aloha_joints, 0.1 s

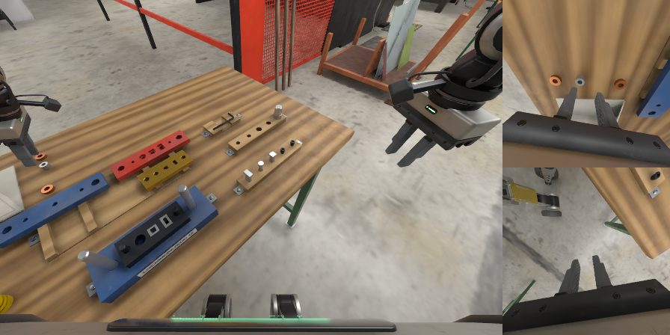R joints 128 69 -123 121 -78 86 -56, 361 -291 1012, 0 0 -100, 97 24 0, 24. L joints 103 65 -121 66 -92 84 -60, 434 573 922, -16 26 -95, -87 -50 1, 34. Torso joints 418. Base. Head 0 52. Camera 115 0 1284, 62 0 -79, 0 -100 0
[1.795, 1.141, -2.110, 1.146, -1.610, 1.461, -1.048, 0.31, 2.227, 1.200, -2.146, 2.118, -1.356, 1.493, -0.974, 0.22, 0.418, 0.000, 0.000, 0.000, 0.001, 0.908]

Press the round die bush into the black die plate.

[1.746, 1.101, -2.104, 1.050, -1.595, 1.417, -1.101, 0.31, 2.227, 1.200, -2.146, 2.118, -1.355, 1.494, -0.974, 0.22, 0.418, 0.000, 0.000, 0.000, 0.001, 0.907]
